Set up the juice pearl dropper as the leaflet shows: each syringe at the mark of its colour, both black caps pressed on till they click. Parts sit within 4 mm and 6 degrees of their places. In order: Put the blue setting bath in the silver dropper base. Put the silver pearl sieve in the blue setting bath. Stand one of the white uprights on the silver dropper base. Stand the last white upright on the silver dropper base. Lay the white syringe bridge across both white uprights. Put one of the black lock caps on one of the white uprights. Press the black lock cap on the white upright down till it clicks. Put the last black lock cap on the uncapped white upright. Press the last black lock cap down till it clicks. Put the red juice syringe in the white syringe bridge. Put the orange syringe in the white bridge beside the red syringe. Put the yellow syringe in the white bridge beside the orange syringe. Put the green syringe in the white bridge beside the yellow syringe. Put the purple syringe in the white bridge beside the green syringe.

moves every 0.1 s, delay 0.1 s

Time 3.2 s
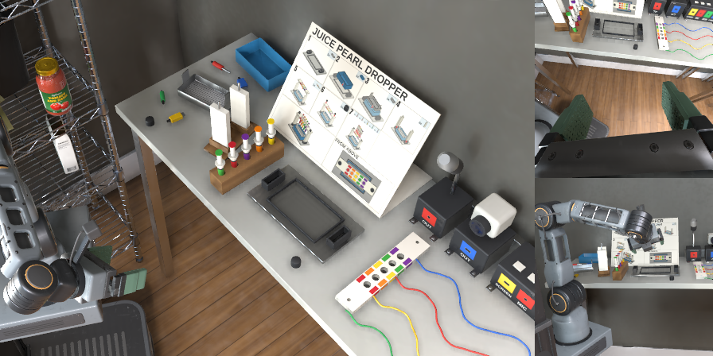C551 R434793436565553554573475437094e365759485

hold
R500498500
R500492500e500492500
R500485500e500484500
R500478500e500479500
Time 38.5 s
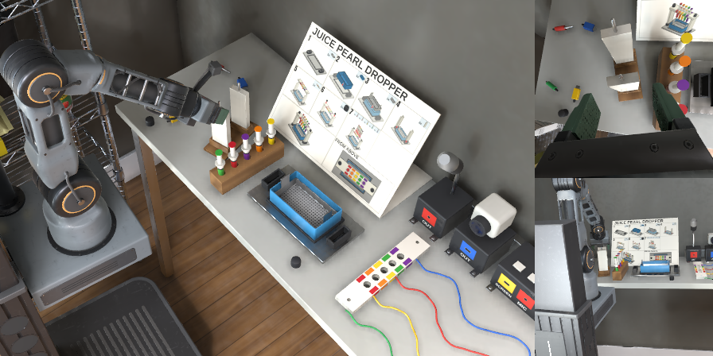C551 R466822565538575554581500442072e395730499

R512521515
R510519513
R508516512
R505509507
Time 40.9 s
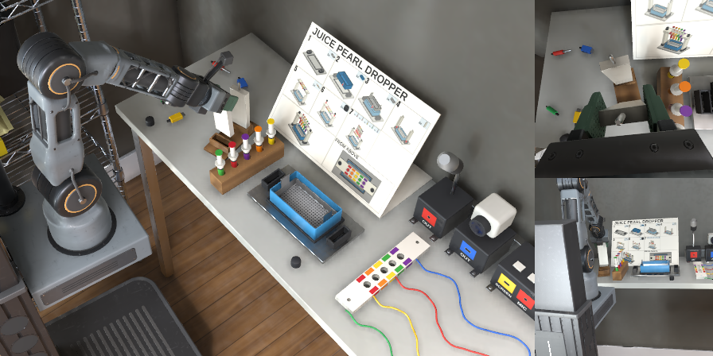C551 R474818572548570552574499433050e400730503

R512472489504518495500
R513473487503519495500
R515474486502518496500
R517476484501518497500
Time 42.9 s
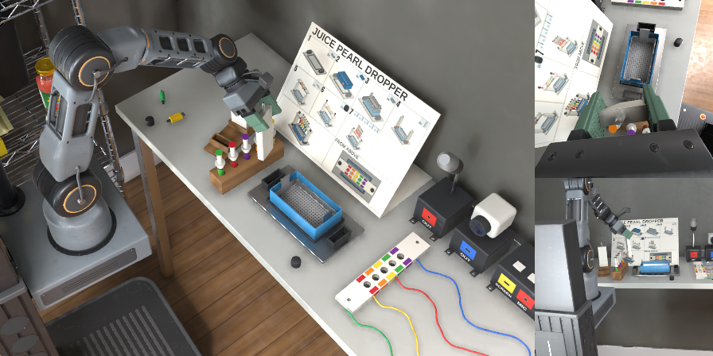C551 R501810543558573464449498414050e414734514

R501524495501518502500
R500524497501515501500
R499522498500511500500
R499513499500506500500
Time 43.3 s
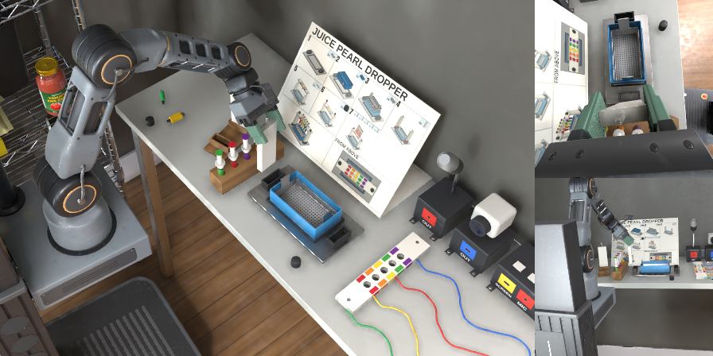C551 R502820541546575452430498429050e422739520

hold
hold
hold
R500500500
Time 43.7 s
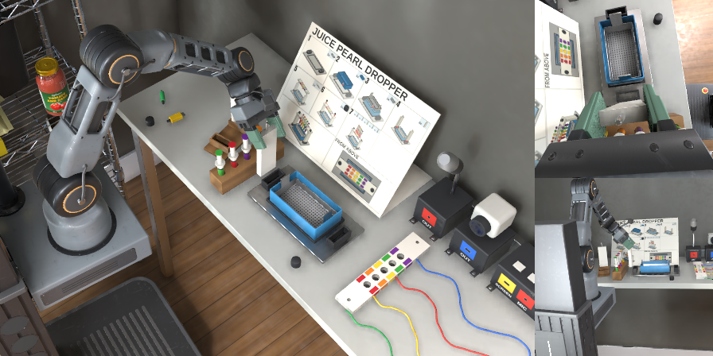C551 R502823540544575450426498433050e424741522

R502500499
R504500497
R505500496
R504500496
R504500497
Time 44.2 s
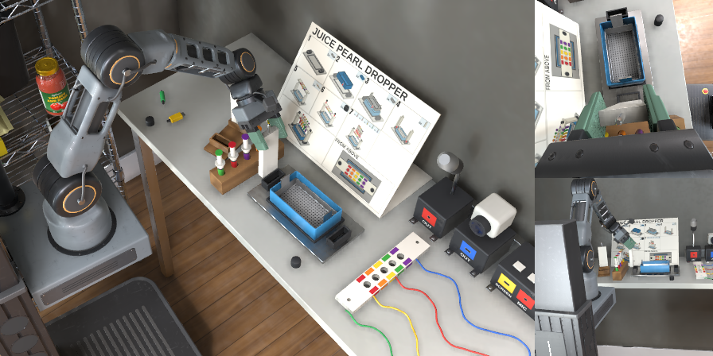C551 R503824539543575450426498433050e425741522

R505500497
R505500497
R504501497501500500500
R504501496
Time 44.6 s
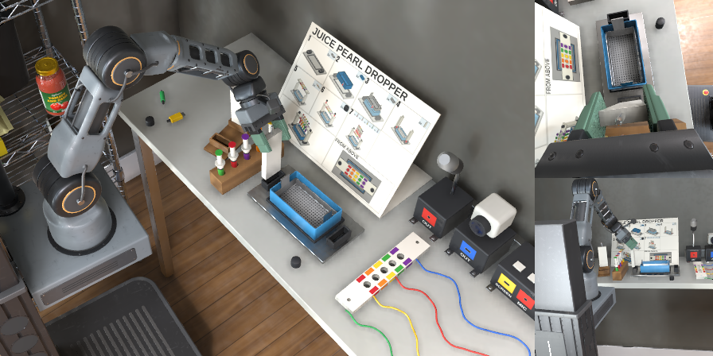C551 R505824538543575450426498433050e426741522

R504501496
R503503498
R501505500
R500505500
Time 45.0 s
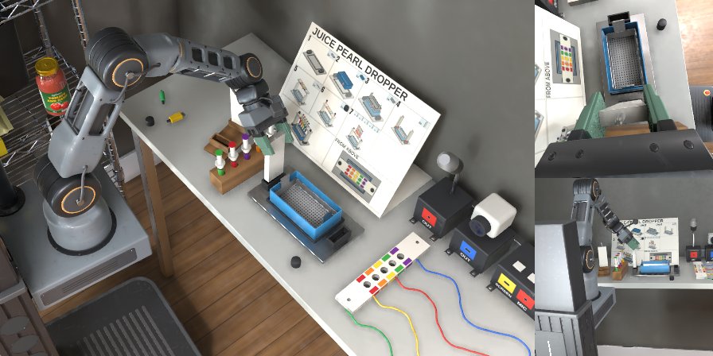C551 R507825537543575450426498433050e427741521

R500505500
R500506500
R500507500
R500509500
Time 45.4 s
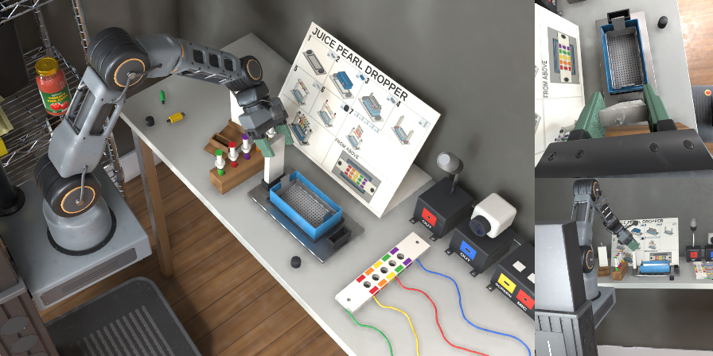C551 R507826537544575451426499433050e427742522

R501497500
hold
hold
hold
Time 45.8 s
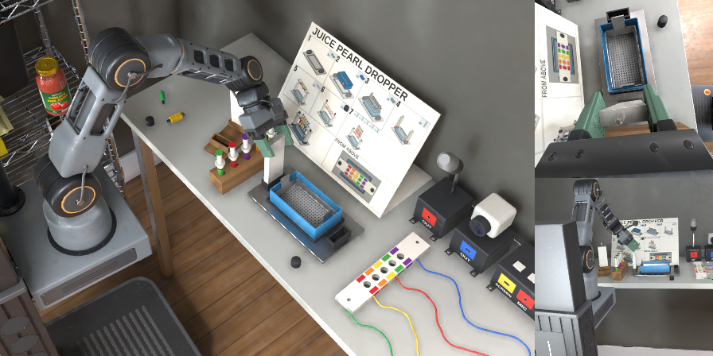C551 R507826537543575450426498433050e427742522

hold
hold
hold
R500503500
R500505500
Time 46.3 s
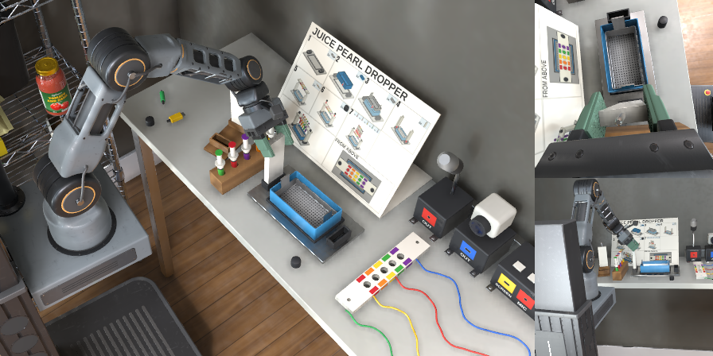C551 R507827537543575450426498433050e427742522

R501506499
R501505500
R500505500
R500506500499500500500
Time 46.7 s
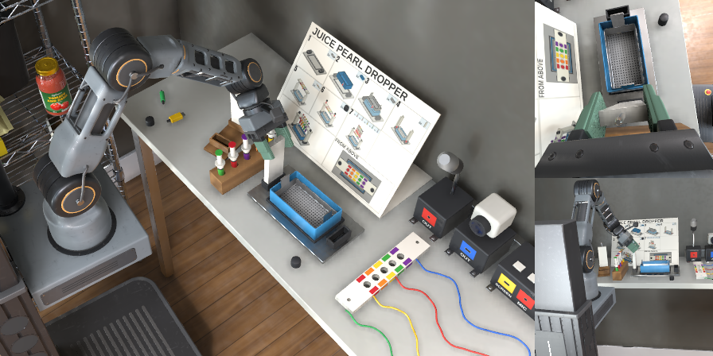C551 R507829537543576451426498433050e428743522

R500506500
R501505500
R500505499
R500505499
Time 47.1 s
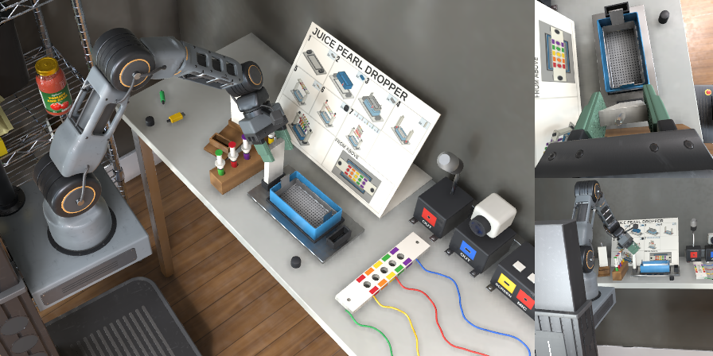C551 R507831537543575450426498433050e429744523

hold
hold
R500500500500500500500
hold
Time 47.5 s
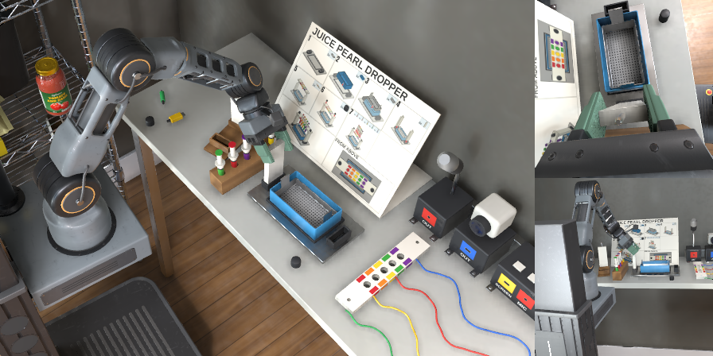C551 R507832537543575450426498433050e430744523

hold
hold
R501500500500500500522
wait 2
R500500500
hold
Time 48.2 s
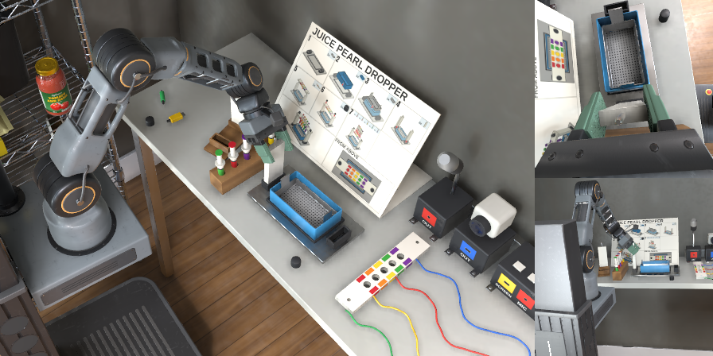C551 R507832537543575450426498433054e430744523

hold
hold
hold
R499498501
R494489506
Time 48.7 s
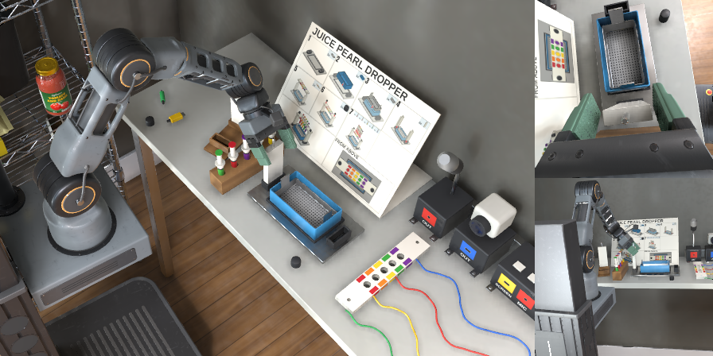C551 R507832537543575450426498433072e429744523

R489479513
R486471522
R486470531499499500500
R490476540499497499500
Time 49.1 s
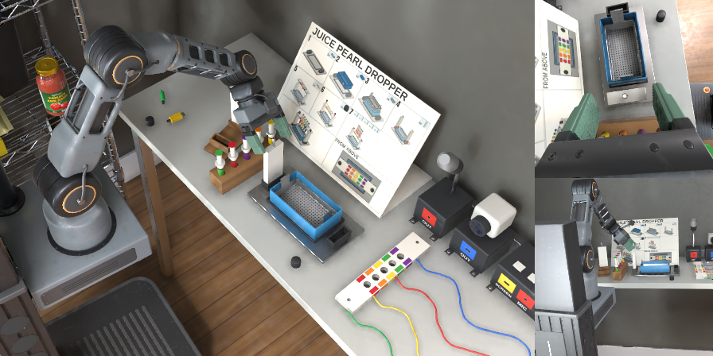C551 R503824542543575450426498433072e425741523

R493484547499495499500
R493491550499494499500
R490494550498494499500
R485496549498494498500
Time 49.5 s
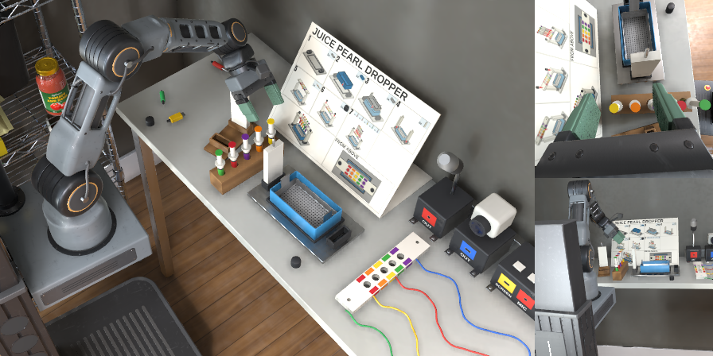C551 R499816561547574452430498429072e423743530

R480498547499494498500
R474500543499494499500
R468502538499495499500
R463505532499495498500
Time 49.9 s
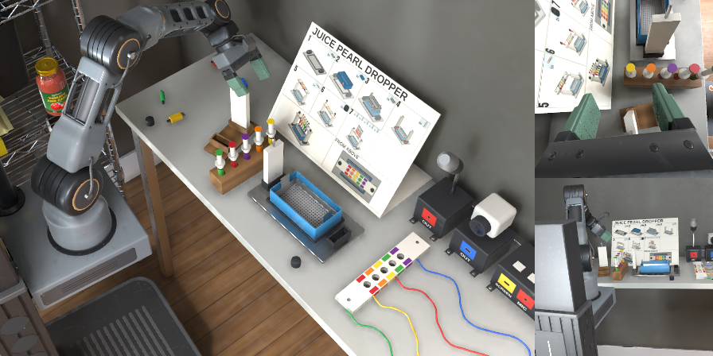C551 R491815581553572454436498423072e420747539

R463508525499495499500
R473512514
R485514506500499500500
R494510501
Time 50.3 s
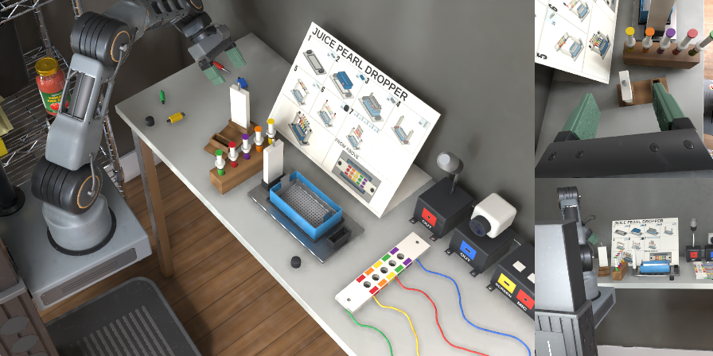C551 R476818591557570457441498419072e415749544

hold
hold
hold
R509507495501500499466
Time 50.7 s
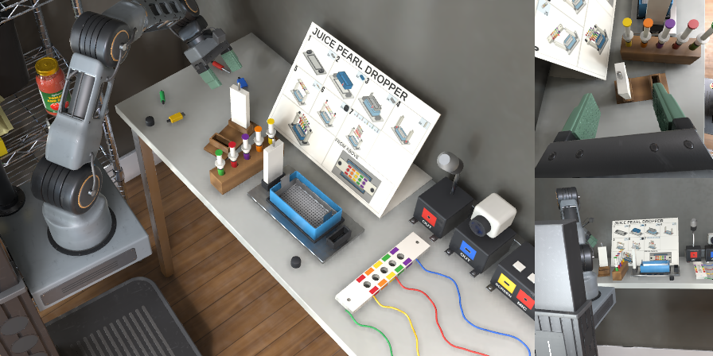C551 R475821592557570457441498419072e414749544

R516514489502500498500
R519519487
R517520488
R515519490
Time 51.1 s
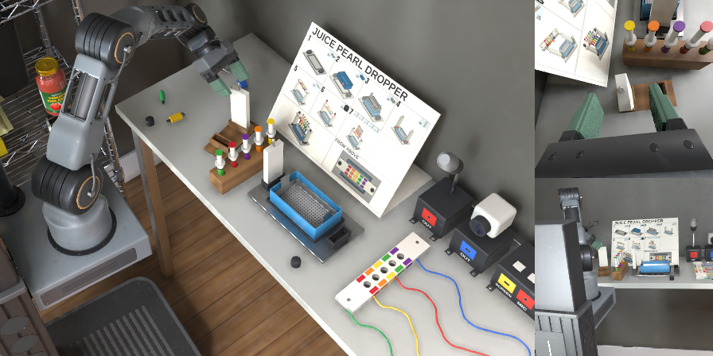C551 R481827588558570458441500419058e417750544

R512515491
R507508494
R502503498
hold
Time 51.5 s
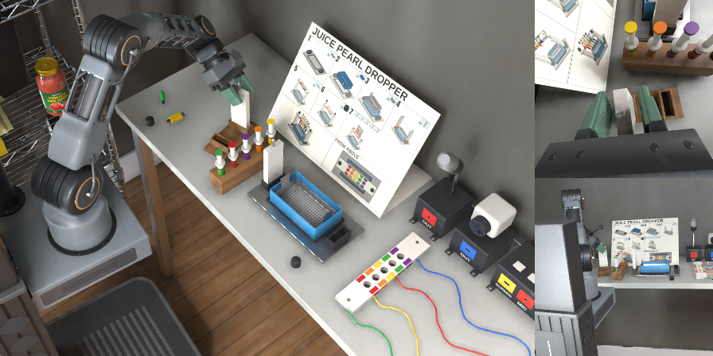C551 R485832585558570458441500419038e420752544

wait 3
R500500500500501500462
hold
R500500500500500500500
hold
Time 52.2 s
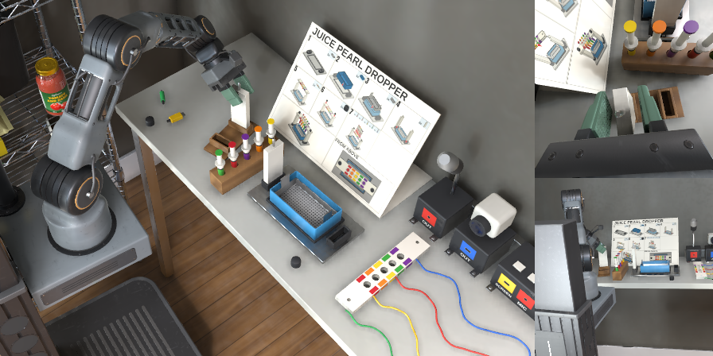C551 R485832585558570458441500419038e420752545

hold
hold
hold
hold
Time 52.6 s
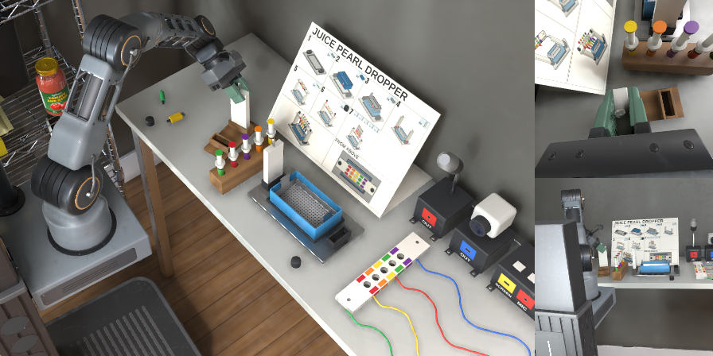C551 R485832585558570458441500419016e420752545

R500494500
R500485500
R502475500500498500500
R504467499500493500500
R507465497500488499500
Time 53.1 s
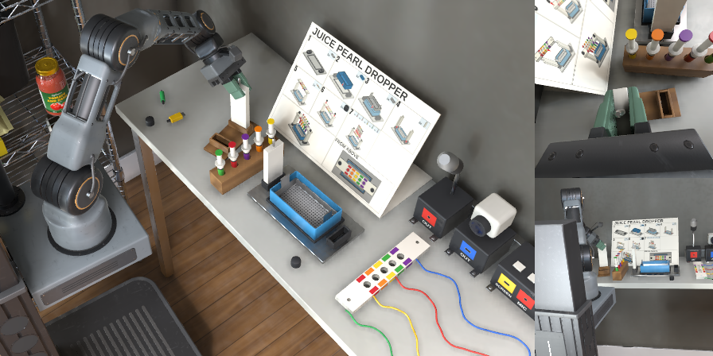C551 R485827585558570458442500419016e419750543

R511469495500484498500
R514473494499482498500
R516476493498482497500
R518477491498482496500
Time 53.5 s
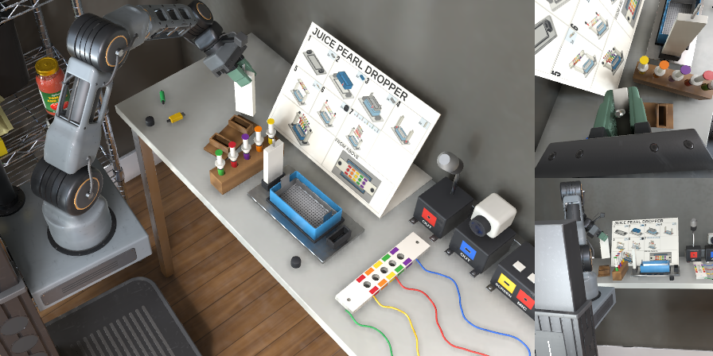C551 R489814583567568471461500408016e415742533

R519479490499482495500
R520479488499482494500
R521480486499482493500
R524480483500483493500
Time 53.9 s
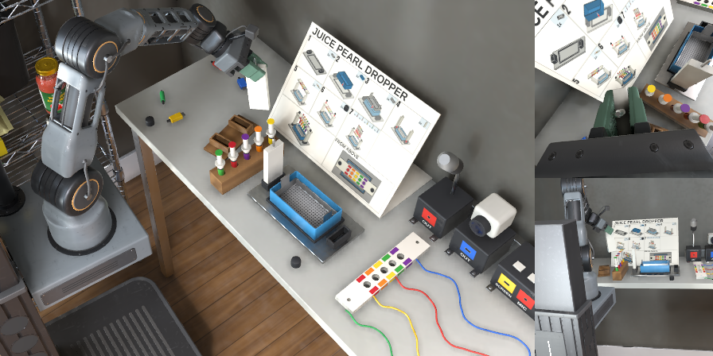C551 R497804579577563489486500401016e412737524

R527481478501483493500
R529482473501483493500
R530485467501483494500
R530490462501484496500
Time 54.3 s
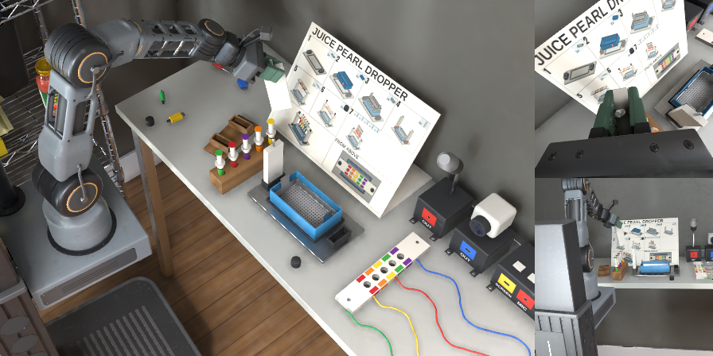C551 R508797570583555510511500401016e410733514

R528495457500485497500
R524502455499485500500
R520508454499485503500
R517512454498485505500
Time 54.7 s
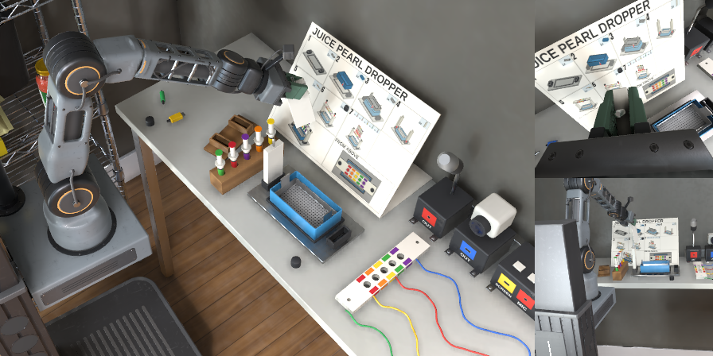C551 R520795553581552529534499406016e411732506

R515515455497485506500
R512518456495484508500
R511520456495484508500
R511520457495487507500
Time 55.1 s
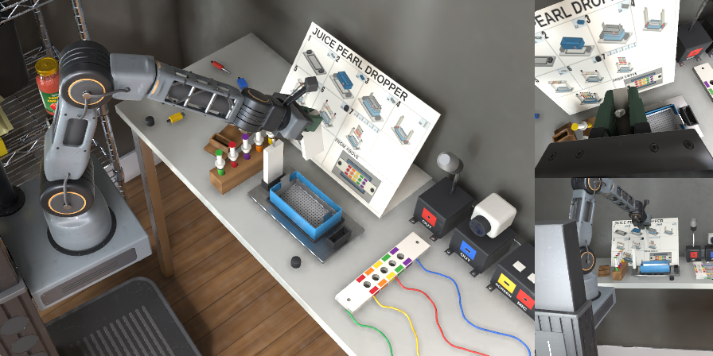C551 R526801534567561543554499416016e418734501

R513520457495490506500
R514517461496494504500
R514513469498498502500
R510507482499500501500
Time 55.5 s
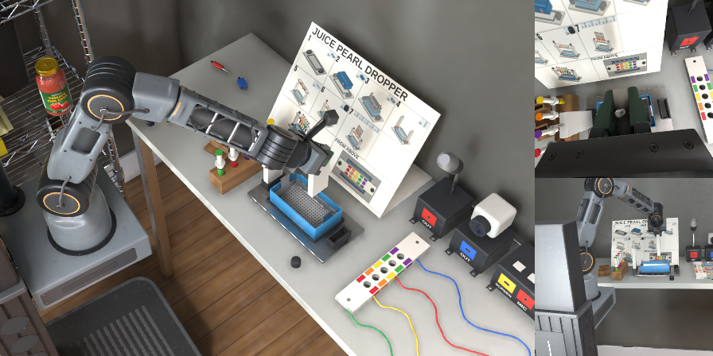C551 R531809516554569548567500425016e428738496

R505503493
hold
R500499500
hold
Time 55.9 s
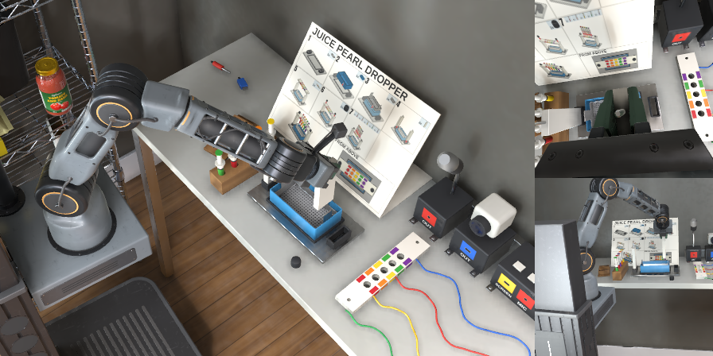C551 R534811511553570547567500425016e432740494

R500499500
R502499498
R509501489
R516505479500500501500
R521513473
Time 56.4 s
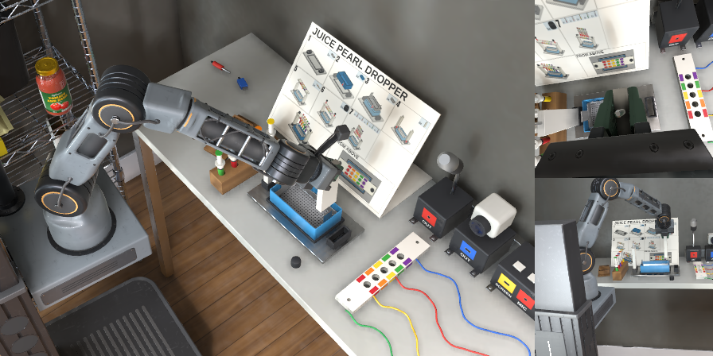C551 R537812508553570547567500425016e433741493

R522520473
R515525481
R507526490500501500500
R501520497
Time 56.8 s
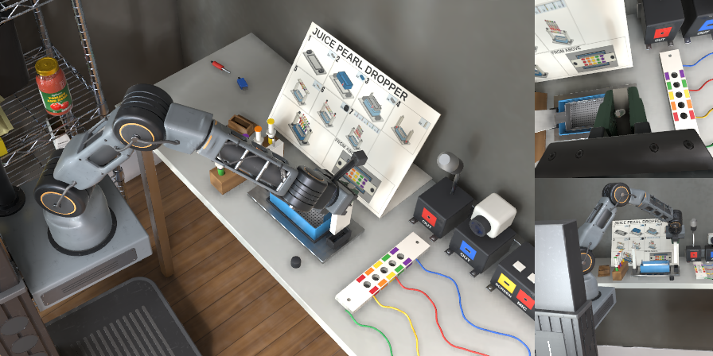C551 R544820498552571548567501426016e442748489

R500514500
R499512500
R499514500
R500515500
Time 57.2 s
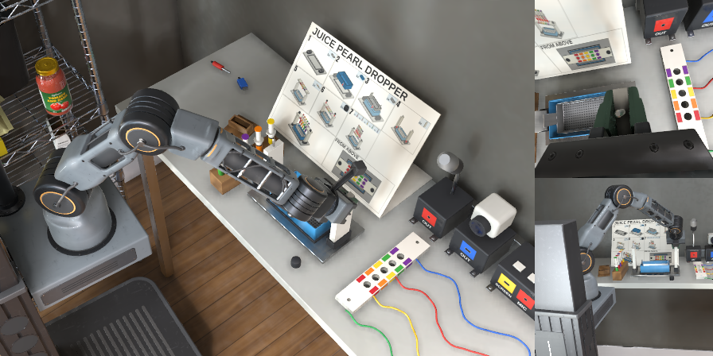C551 R544827498553571547566501425016e445750488

R501512500
hold
R500501500
hold
